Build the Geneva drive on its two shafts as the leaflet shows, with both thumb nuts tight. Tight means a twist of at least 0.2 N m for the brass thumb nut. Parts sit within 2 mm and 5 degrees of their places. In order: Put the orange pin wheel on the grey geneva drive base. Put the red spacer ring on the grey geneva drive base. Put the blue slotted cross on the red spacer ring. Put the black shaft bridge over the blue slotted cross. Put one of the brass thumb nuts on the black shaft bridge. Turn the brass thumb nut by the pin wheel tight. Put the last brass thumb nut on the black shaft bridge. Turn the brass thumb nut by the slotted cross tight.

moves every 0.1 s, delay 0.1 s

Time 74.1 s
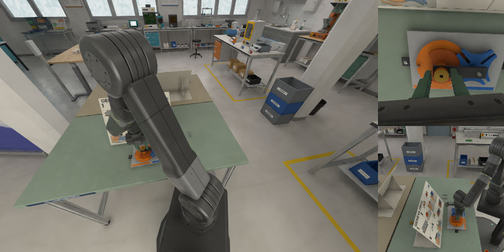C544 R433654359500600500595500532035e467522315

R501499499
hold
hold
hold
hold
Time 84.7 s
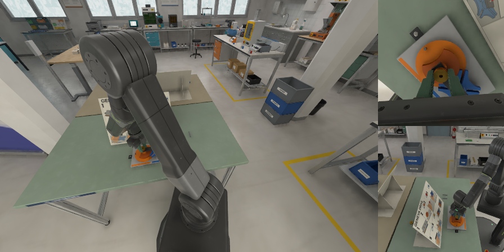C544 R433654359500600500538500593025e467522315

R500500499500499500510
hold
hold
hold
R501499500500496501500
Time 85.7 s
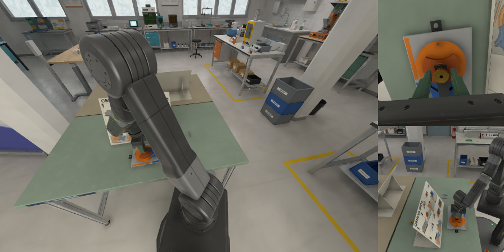C544 R433654359500600500475500597035e467522315

R501499499500446500500
R501499499500446500500
R501500499500446500500
R500500500500446500500
R500499500500446500500
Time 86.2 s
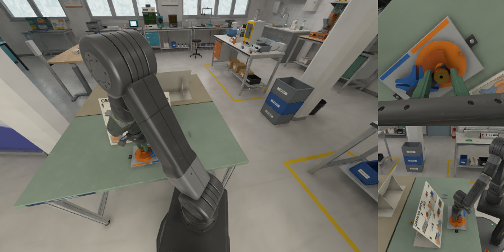C544 R433655359500600500404500530035e467522315

R501499500500445500500
R501500500500445500500
R501500500500446500500
R501499499500446500500
R501499499500446500500
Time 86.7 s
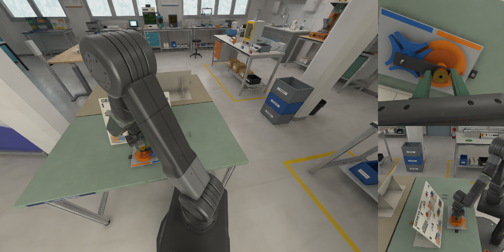C544 R433654359500600500425500434035e467522315

R501500500500446500500
R501500500500446500500
R501499500500446500500
R501499499500446500500
R500499500500446500500
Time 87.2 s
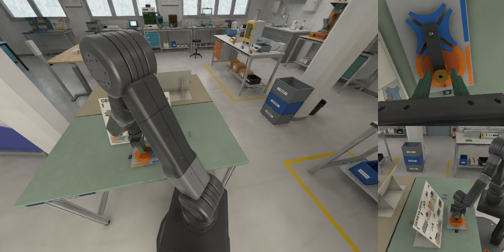C544 R433654359500600500517500401035e467522315

R500500500500446500500
R501500500500446500500
R501499499500445501500
R501499499500449501500
R501500500500469500500
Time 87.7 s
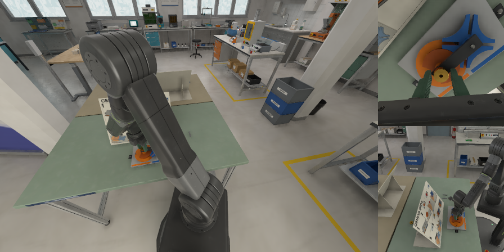C544 R432654359500600500593500463035e467522315

R501500500500489500500
hold
R501499499500500500465
hold
hold
hold
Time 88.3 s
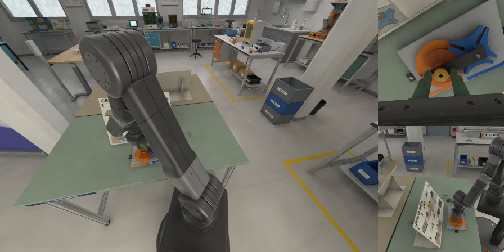C544 R433654359500600500598500480035e467522315

hold
hold
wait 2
R501500500500522500500
R500500500500544500500
R501500500500552500500
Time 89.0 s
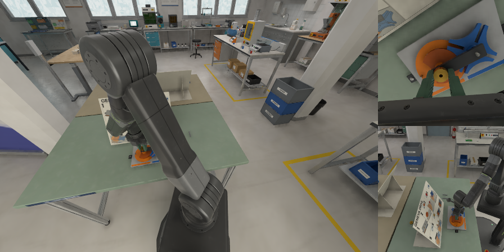C544 R433654359500600500595500468026e467522315

R501500500501553500500
R501500500500553500500
R501500500500553500500
R501500500500553500500
R501500500500553500500
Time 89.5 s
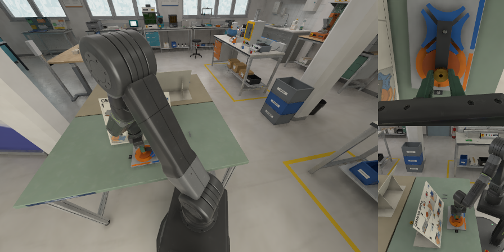C544 R432654359500600500525500403026e467522315

R501500499500553500500
R502500499500553500500
R502500499500553500500
R502500499500553500500
R501500499500553500500
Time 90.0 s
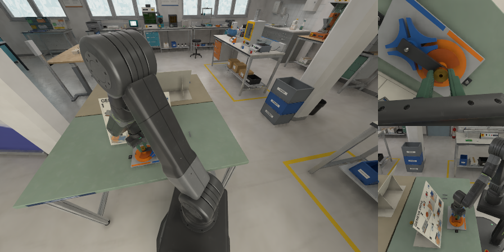C544 R432655359500600500433500426026e467522315

R501500499500552500500
R501500498500552500500
R501500498500553500500
R501500498500553500500
R501500498500553500500
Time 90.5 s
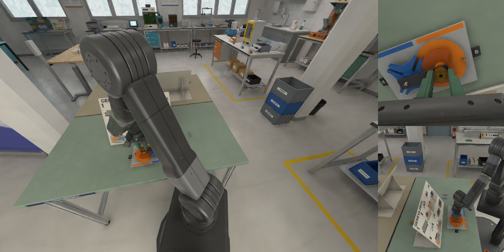C544 R433655359500600500401500516026e467522315

R500500498500553500500
R500500498500553500500
R500500498499553500500
R501500499500552500500
R501500500500545500500
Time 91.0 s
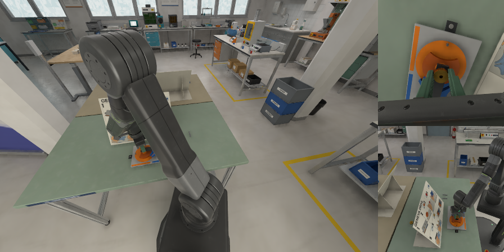C544 R433655359500600500459500591026e467522315

R501500499500534500500
R501500499500520500500
hold
hold
hold
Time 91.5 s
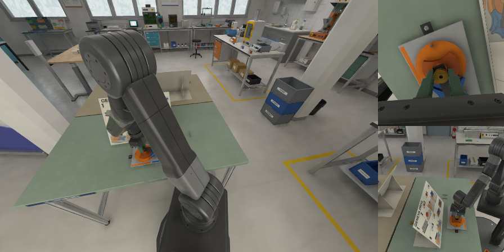C544 R433655359500600500508500600026e467522315

R502499499500509500500
R502499499500517500500
R501499499500520500500
R500499499500519500500
R500500499500512501500
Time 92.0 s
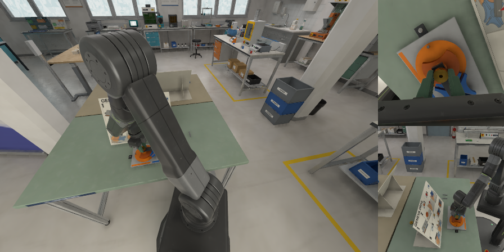C544 R433655359500600500527500596026e467522315

hold
R501500499500503500500
hold
hold
R501500499500501500513
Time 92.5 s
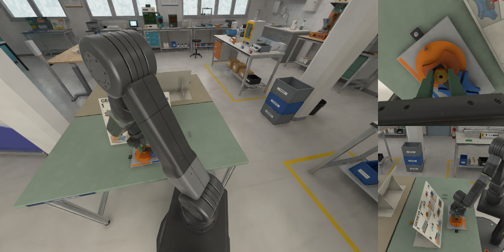C544 R433655359500600500536500593026e467522315

hold
hold
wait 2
R501499500
R501497500
R501487500
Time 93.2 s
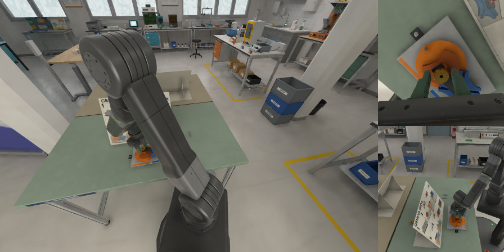C544 R433655359500600500537500593039e467522315

R504477501500501500506
R518473504500505500500
R533476509500510500500
R545486513500513500500
R551495514500513500500
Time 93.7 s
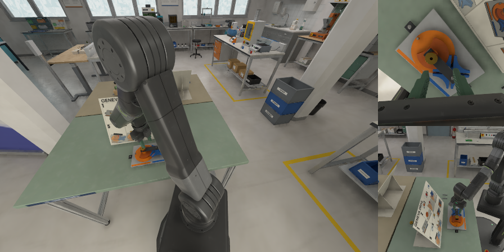C544 R442643362500600500546500589045e477517311

R553499515500513500500
R554500515500513500500
R554500515500513499500
R554500515500513499500
R553499515501513499500
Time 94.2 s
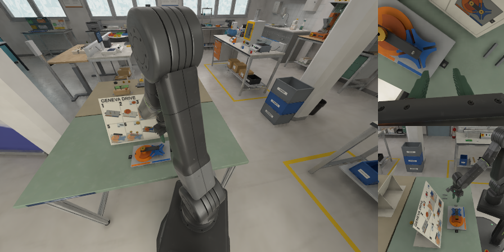C544 R471643369500600499567501575045e490514313

R553499515501513499500
R554500515500513499500
R554500515500513500500
R554500515500513500500
R554500515500512499500
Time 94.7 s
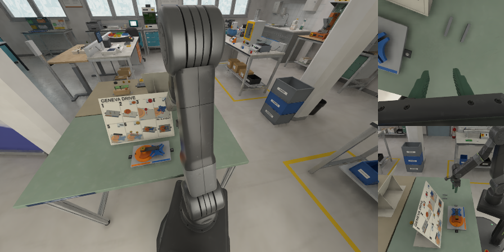C544 R499643377499600500583501556045e499514317

R553500516500512499500
R553499516501513499500
R553499515501513499500
R552500514500513499500
R546500513500513499500
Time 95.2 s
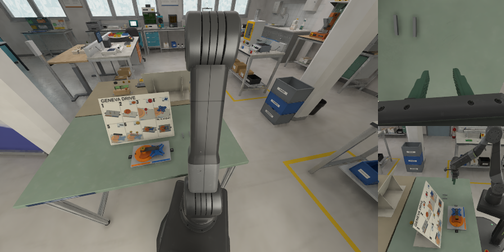C544 R528642385499600500594501534045e509515324

R537500511500512499500
R521499506500507499500
R507500502
hold
hold
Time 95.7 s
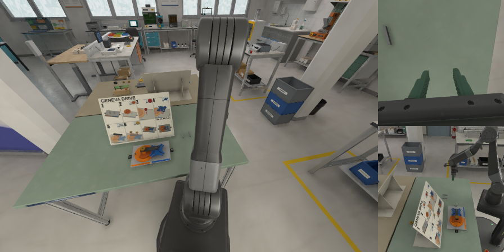C544 R540643389499600500598501521045e516518329

R500499499
hold
hold
R499499499
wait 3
B500499501
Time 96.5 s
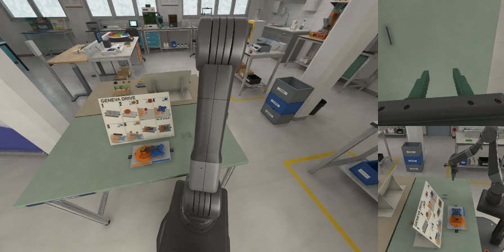C544 R540643389500600500598500521045e516518329

B499496505
B498491511
B496486518
B495481523
B494476529
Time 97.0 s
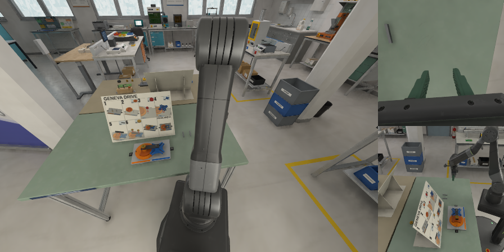C544 R540643389500600500598500521045e515518329

B494472535
B493468540
B492463545
B491459550
B491455555
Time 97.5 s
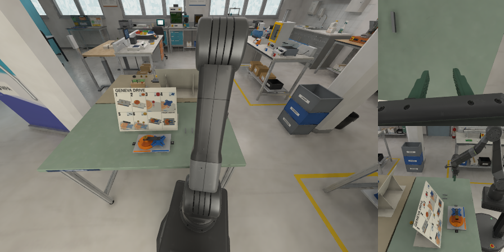C544 R540643389500600500598500521045e515518330

B490452559
B489448564
B489445568
B489442571
B489440574
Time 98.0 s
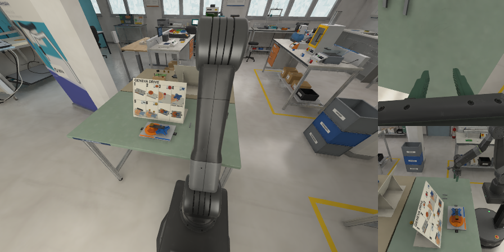C544 R540642389500600500598500521045e515518330

B488437577
R500500500 B488435580
B488433582
B488432583
B487431584
